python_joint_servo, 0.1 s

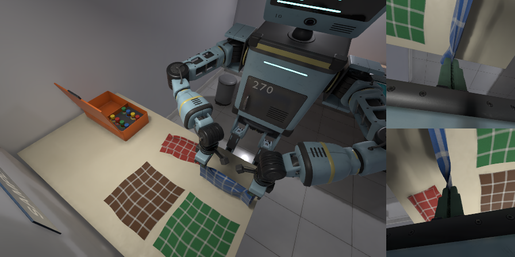R joints 88 26 -95 89 82 -82 -26, 470 -116 151, 0 -2 -100, 100 0 0, 3. L joints 102 22 -115 89 -84 67 -25, 471 107 152, 0 0 -100, -100 0 0, 3. Torso joints 519. Base. Camera 855 31 831, -58 -33 -74, -54 84 6
right.servo_j([1.544, 0.456, -1.659, 1.554, 1.434, -1.433, -0.457])
right.gripper.move(0.003)
left.servo_j([1.786, 0.383, -2.006, 1.550, -1.469, 1.173, -0.440])
left.gripper.move(0.003)
torso.move(0.519)
base.move(0.000, 0.000, 0.000)

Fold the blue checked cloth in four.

right.servo_j([1.543, 0.457, -1.661, 1.555, 1.430, -1.432, -0.455])
right.gripper.move(0.000)
left.servo_j([1.785, 0.382, -2.008, 1.550, -1.471, 1.173, -0.437])
left.gripper.move(0.000)
